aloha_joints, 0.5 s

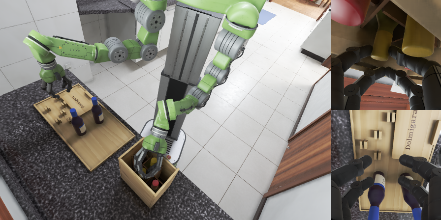R joints 36 4 83 28 115 154 -85, 463 -479 204, 0 0 -100, -96 28 0, 38, tips 19 -27 146, 18 27 147, -18 27 147, -18 -27 147. L joints -21 -1 44 79 135 91 97, 661 57 201, 75 3 -66, -21 96 -19, 18, tips 18 9 145, 18 -25 146, -18 -5 145, -18 4 145. Torso joints 840. Base. Camera 890 113 874, -63 -11 -77, -34 93 15
[-0.360, -0.012, 0.773, 1.372, 2.362, 1.593, 1.698, 0.15, 0.018, 0.009, 0.145, 0.018, -0.025, 0.146, -0.018, -0.005, 0.145, -0.018, 0.004, 0.145, 0.634, 0.066, 1.451, 0.489, 2.006, 2.683, -1.487, 0.30, 0.019, -0.027, 0.146, 0.018, 0.027, 0.147, -0.018, 0.027, 0.147, -0.018, -0.027, 0.147, 0.840, 0.000, 0.000, 0.000]

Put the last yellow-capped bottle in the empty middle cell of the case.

[-0.358, -0.012, 0.771, 1.370, 2.364, 1.592, 1.698, 0.33, 0.018, 0.020, 0.145, 0.018, -0.037, 0.146, -0.018, 0.025, 0.125, -0.018, -0.026, 0.124, 0.633, 0.066, 1.451, 0.488, 2.006, 2.684, -1.487, 0.30, 0.019, -0.027, 0.147, 0.018, 0.027, 0.147, -0.018, 0.027, 0.147, -0.018, -0.027, 0.147, 0.840, 0.000, 0.000, 0.000]
